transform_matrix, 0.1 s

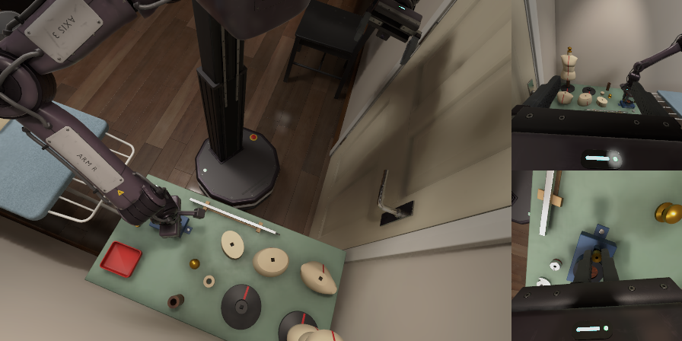R 260 -456 63, 0 0 -100, 82 -57 0, 14. L 326 150 483, 40 -91 -7, -91 -41 10, 110. Base. Camera 500 -417 886, -26 31 -92, 63 77 8
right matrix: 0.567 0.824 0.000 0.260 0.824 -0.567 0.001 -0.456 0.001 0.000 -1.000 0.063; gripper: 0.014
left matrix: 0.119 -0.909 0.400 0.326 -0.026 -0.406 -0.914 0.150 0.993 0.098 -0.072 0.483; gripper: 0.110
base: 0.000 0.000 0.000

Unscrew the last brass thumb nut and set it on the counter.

right matrix: 0.523 0.852 -0.001 0.260 0.852 -0.523 0.002 -0.456 0.001 -0.002 -1.000 0.062; gripper: 0.029
left matrix: 0.118 -0.909 0.400 0.326 -0.025 -0.406 -0.914 0.150 0.993 0.097 -0.071 0.483
